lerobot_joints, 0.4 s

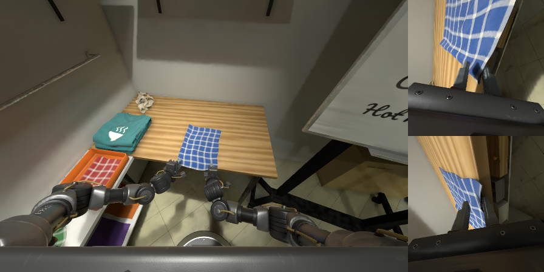R joints 21 8 -82 80 60 -48 -58, 522 -41 23, 85 2 -52, -52 8 -85, 26. L joints 37 33 -97 91 33 -39 153, 551 150 23, 81 -26 -52, -52 8 -85, 26. Torso joints 864. Base. Head 0 49. Camera 128 1 757, 66 0 -75, 0 -100 0
{"right_j1.pos": 21.1, "right_j2.pos": 8.0, "right_j3.pos": -82.3, "right_j4.pos": 80.5, "right_j5.pos": 60.3, "right_j6.pos": -47.8, "right_j7.pos": -58.1, "right_grip.pos": 23, "left_j1.pos": 36.6, "left_j2.pos": 33.0, "left_j3.pos": -97.0, "left_j4.pos": 90.6, "left_j5.pos": 32.7, "left_j6.pos": -38.5, "left_j7.pos": 152.9, "left_grip.pos": 24, "t1.pos": 863.9, "forward.pos": 0.0, "left.pos": 0.0, "turn_left.pos": 0.0, "pan.pos": 0.0, "tilt.pos": 48.8}

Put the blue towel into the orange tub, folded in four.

{"right_j1.pos": 21.0, "right_j2.pos": 8.0, "right_j3.pos": -82.4, "right_j4.pos": 81.0, "right_j5.pos": 60.9, "right_j6.pos": -48.0, "right_j7.pos": -58.7, "right_grip.pos": 0, "left_j1.pos": 36.4, "left_j2.pos": 33.2, "left_j3.pos": -96.8, "left_j4.pos": 91.2, "left_j5.pos": 33.0, "left_j6.pos": -38.8, "left_j7.pos": 152.5, "left_grip.pos": 0, "t1.pos": 863.9, "forward.pos": -0.1, "left.pos": 0.0, "turn_left.pos": 0.0, "pan.pos": 0.0, "tilt.pos": 48.8}
